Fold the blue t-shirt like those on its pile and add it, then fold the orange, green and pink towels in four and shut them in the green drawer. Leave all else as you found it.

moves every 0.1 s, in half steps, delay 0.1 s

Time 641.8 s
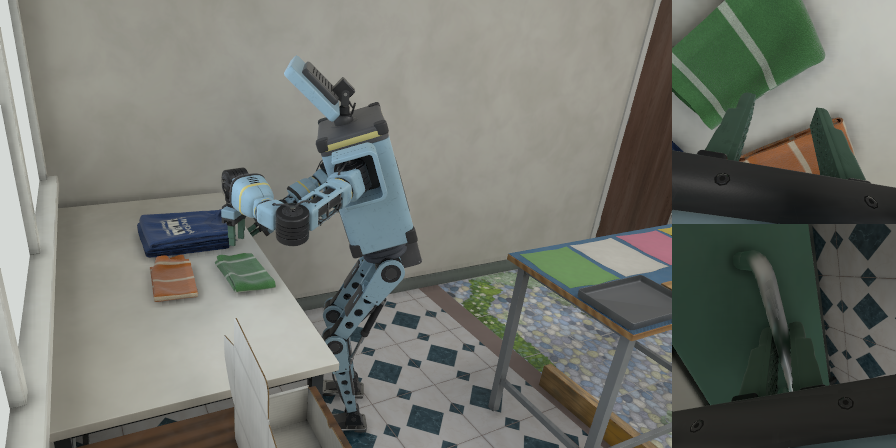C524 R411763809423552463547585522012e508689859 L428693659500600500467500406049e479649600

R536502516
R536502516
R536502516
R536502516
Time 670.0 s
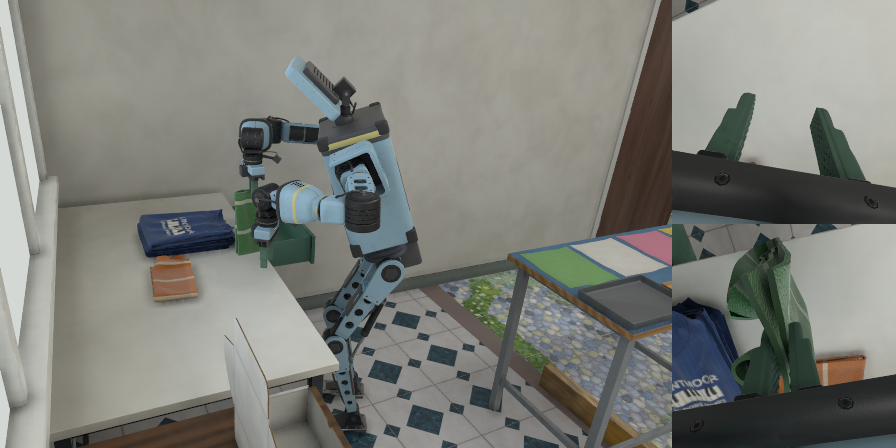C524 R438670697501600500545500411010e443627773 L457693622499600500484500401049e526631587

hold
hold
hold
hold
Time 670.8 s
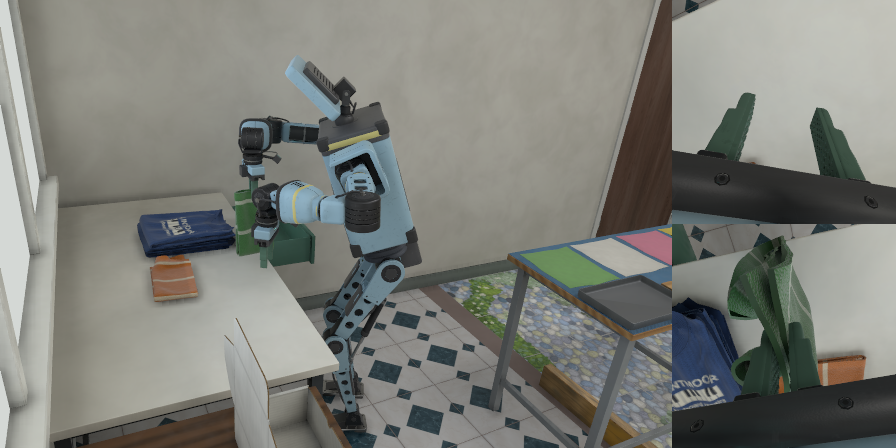C524 R438670697501600500545500411010e443627773 L457693622499600500484500401049e526631587

hold
hold
hold
hold
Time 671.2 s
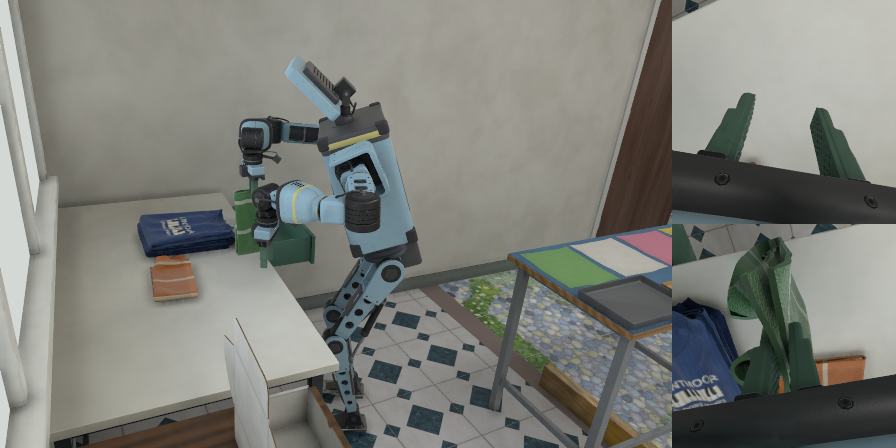C524 R438670697501600500545500411010e443627773 L457693622499600500484500401049e526631587

hold
hold
hold
hold
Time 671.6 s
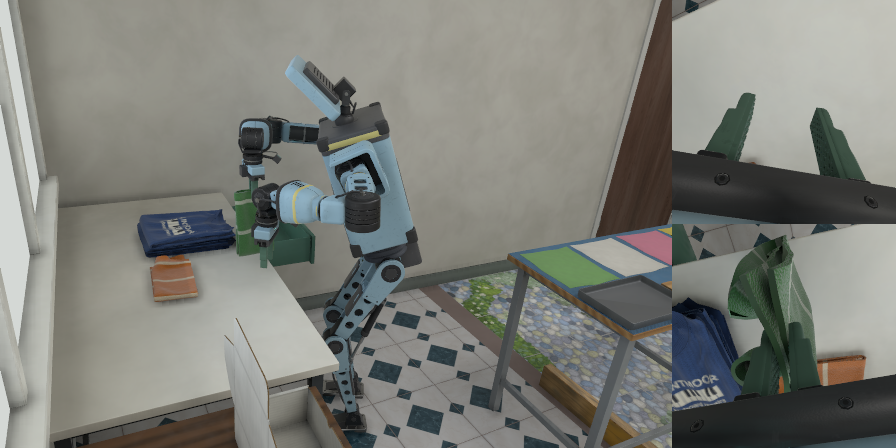C524 R438670697501600500545500411010e443627773 L457693622499600500484500401049e526631587

hold
hold
hold
hold
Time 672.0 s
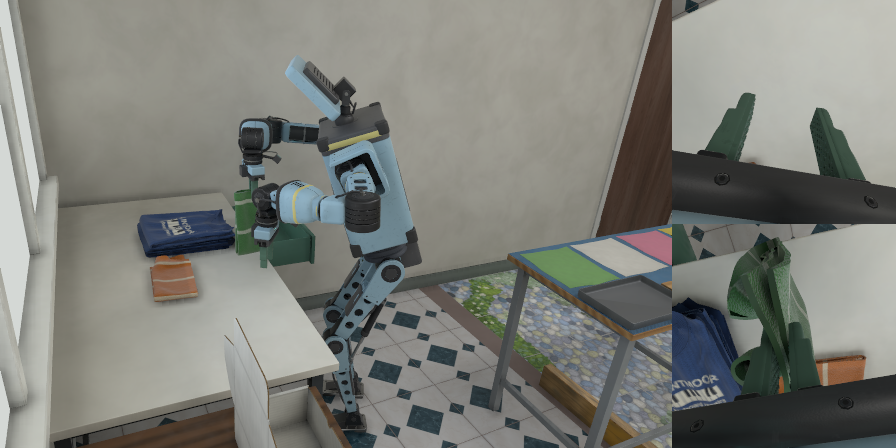C524 R438670697501600500545500411010e443627773 L457693622499600500484500401049e526631587

hold
hold
hold
hold
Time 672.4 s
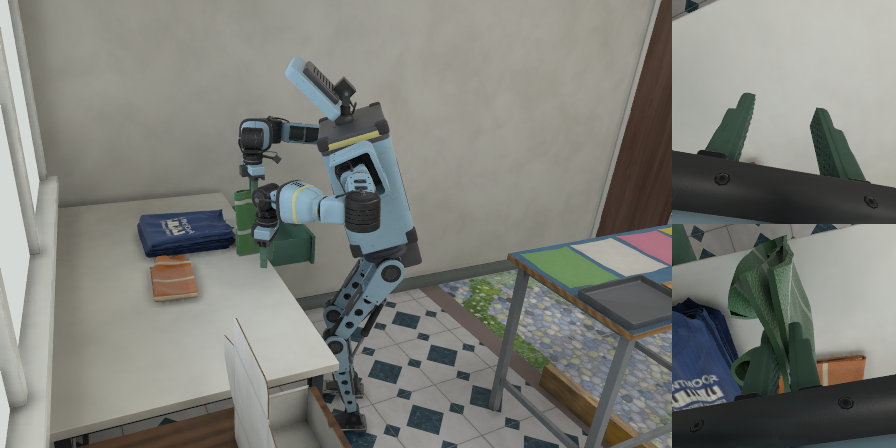C524 R438670697501600500545500411010e443627773 L457693622499600500484500401049e526631587

hold
hold
R508498514
R518496532
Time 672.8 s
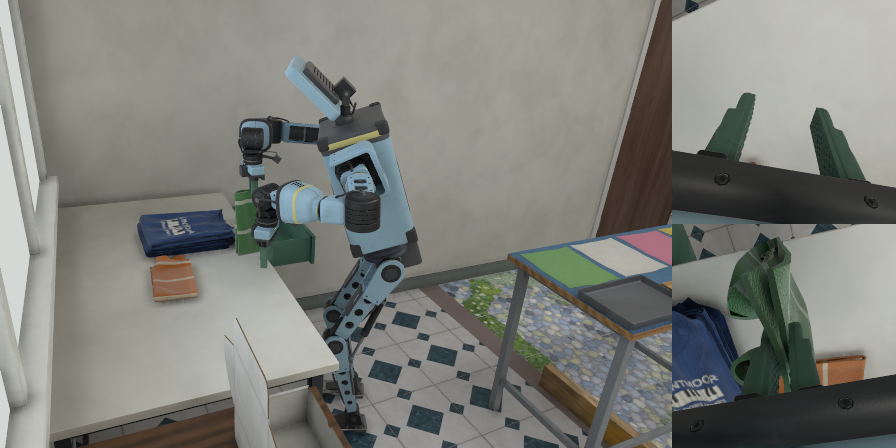C524 R438670697501600500545500411010e443627773 L457693622499600500484500401049e526631587

R526494552
R530492566502502500500
R528494574
R524494576502502500500e492494574
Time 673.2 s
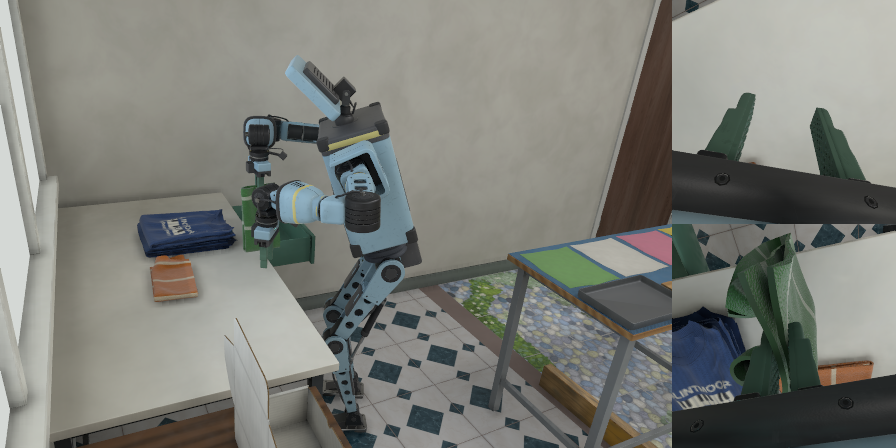C524 R443669707500600500545500410010e440628783 L457693622499600500484500401049e526631587

R522496576e498474580
R518496578e504472580
R516496578e506486580
R514500580500502500500e508502578
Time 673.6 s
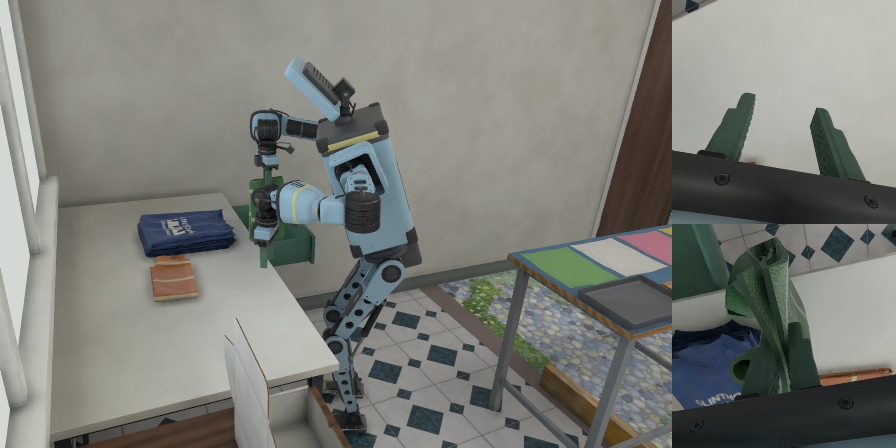C524 R448668723500600500544500410010e440625800 L457693622499600500484500401049e526631587

R510500580e512504578
R508496580502502502500
R506500580504502502500
R502502580506500502500
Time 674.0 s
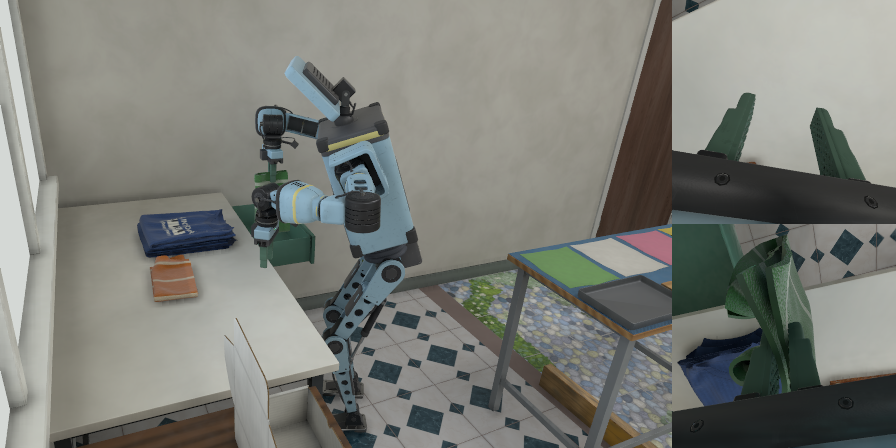C524 R450668740500600500543500410010e442625817 L457693622499600500484500401049e526631587

R498504580
R494504580506500502500
R492504582
R488504580506500502500
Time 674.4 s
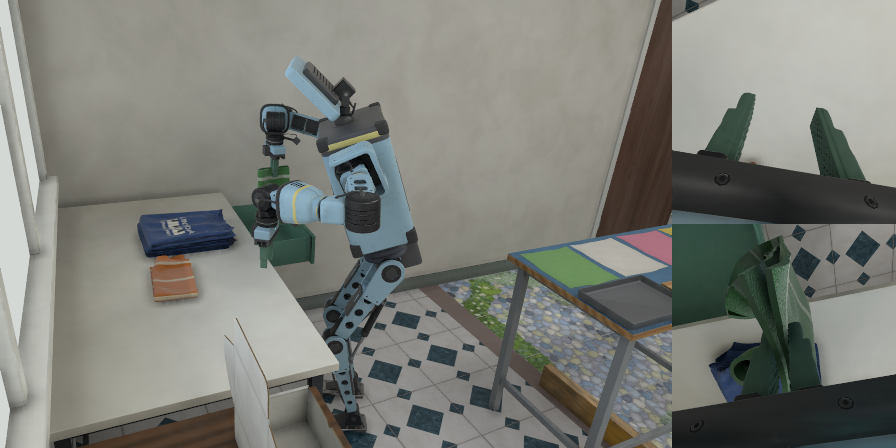C524 R450669758498600502543503410010e448627833 L457693622499600500484500401049e526631587

R486506580
R484506580506502502500
R484508580506502502500e550504562
R482508578506500502500
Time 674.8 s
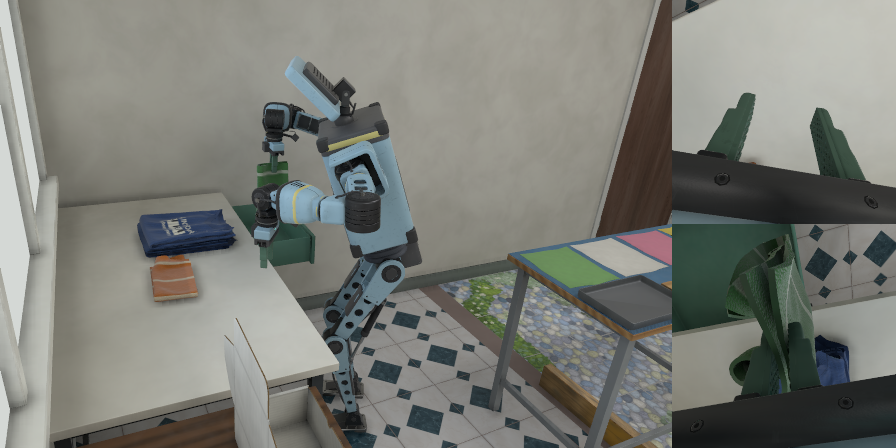C524 R447670775498600505543505410010e457630848 L457693622499600500484500401049e526631587

R480508578
R480508578504500502500
R478508578506500504500
R476510578
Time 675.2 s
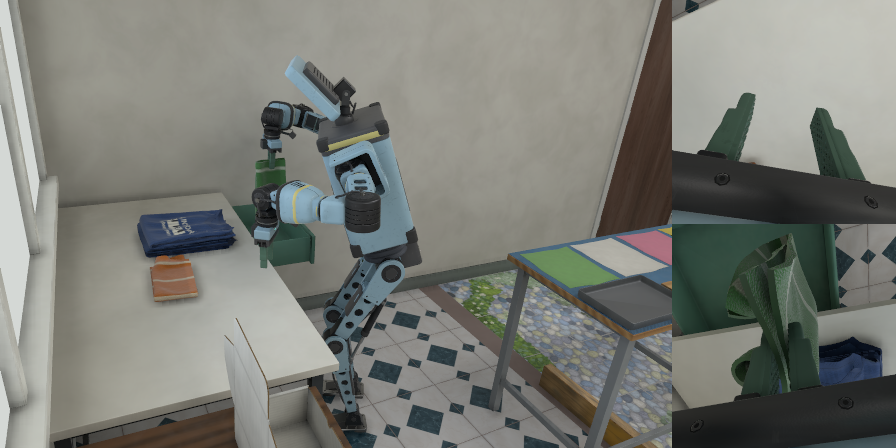C524 R442672792497600507543508410010e469632860 L457693622499600500484500401049e526631587

R474510576506500502500
R472512576506502502500
R470514574506502502500
R470516574506500502500
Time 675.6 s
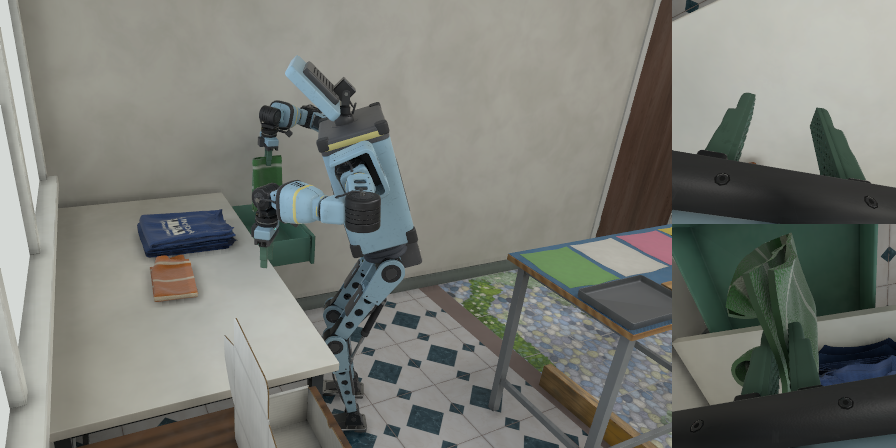C524 R437674808495599510543511410010e479634867 L457693622499600500484500401049e526631587

R470518572506500504500
R468518572
R466520570504500502500e528500514
R466522570506500502500
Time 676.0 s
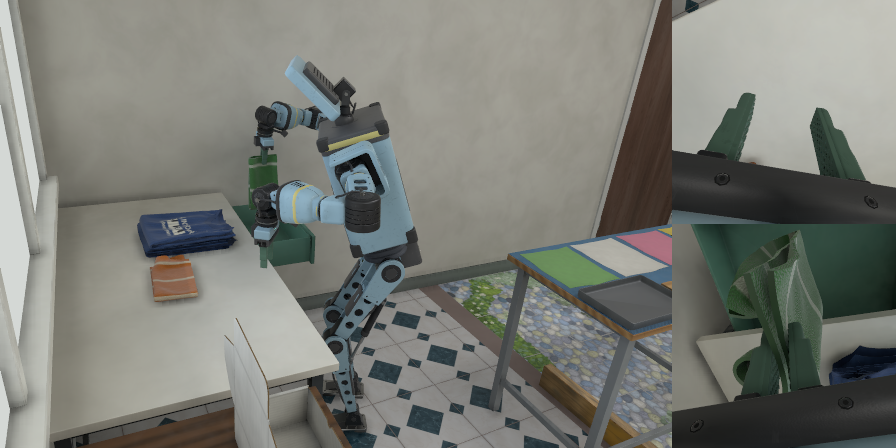C524 R430678823494599513542514410010e487636871 L457693622499600500484500401049e526631587

R466524568506500504500
R466526568506500504500
R466530568
R468534566506500502500
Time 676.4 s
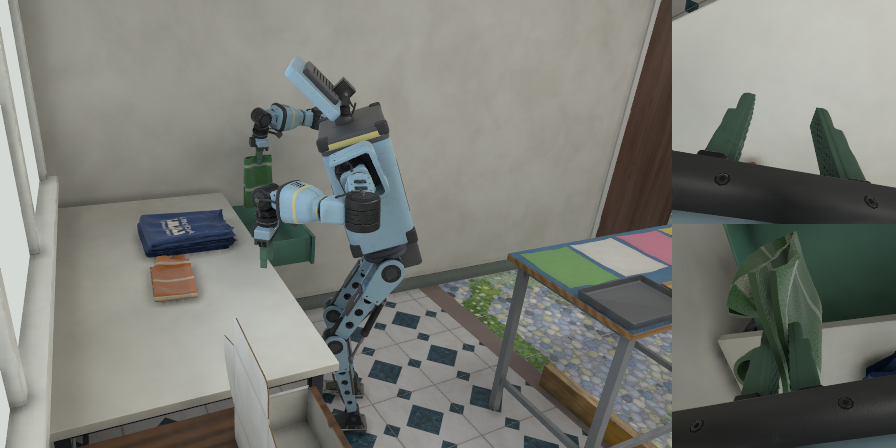C524 R422683838493599515542517411010e490637873 L457693622499600500484500401049e526631587

R472544558508500504500
R474554550
R480562542506500504500
R482568536
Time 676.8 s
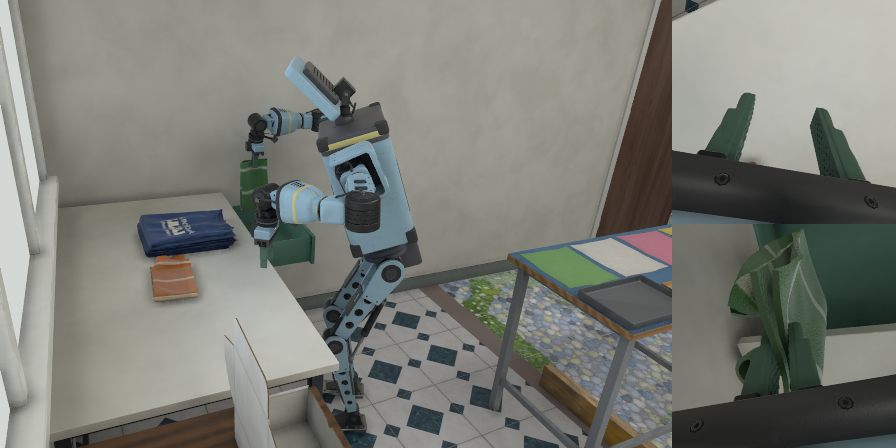C524 R416693851491598519542521412010e491639873 L457693622499600500484500401049e526631587

R486572526504500502500
R490572520504502502500
R494560512
R498544504504500502500
